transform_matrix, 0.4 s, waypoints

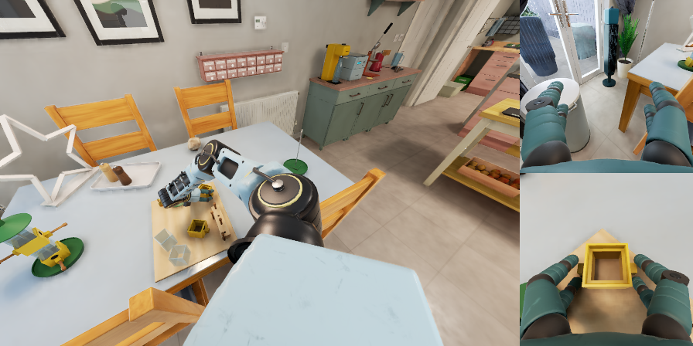R 487 -558 37, -5 -73 -68, -100 7 0, 74, tips 19 -45 131, 19 45 131, -19 45 131, -19 -45 131. L 488 431 171, 96 -9 -26, -9 -100 0, 112, tips 19 66 131, 19 -66 131, -19 -66 131, -19 66 131. Base. Head -75 43. Camera 74 -80 687, 18 -71 -68, -97 -25 0
right matrix: -0.048 -0.998 -0.045 0.487 -0.681 0.066 -0.729 -0.558 0.731 -0.004 -0.683 0.037; gripper: 0.074; thumb: 0.019 -0.045 0.131; index: 0.019 0.045 0.131; middle: -0.019 0.045 0.131; ring: -0.019 -0.045 0.131
left matrix: 0.261 -0.090 0.961 0.488 -0.022 -0.996 -0.088 0.431 0.965 0.001 -0.262 0.171; gripper: 0.112; thumb: 0.019 0.066 0.131; index: 0.019 -0.066 0.131; middle: -0.019 -0.066 0.131; ring: -0.019 0.066 0.131
base: 0.000 0.000 0.000
head: -1.318 0.743

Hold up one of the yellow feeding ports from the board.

right matrix: -0.044 -0.998 -0.049 0.485 -0.670 0.065 -0.739 -0.557 0.741 0.000 -0.672 0.038; gripper: 0.048; thumb: 0.019 -0.031 0.131; index: 0.019 0.030 0.131; middle: -0.019 0.031 0.131; ring: -0.019 -0.031 0.131
left matrix: 0.261 -0.090 0.961 0.488 -0.022 -0.996 -0.088 0.431 0.965 0.002 -0.262 0.171
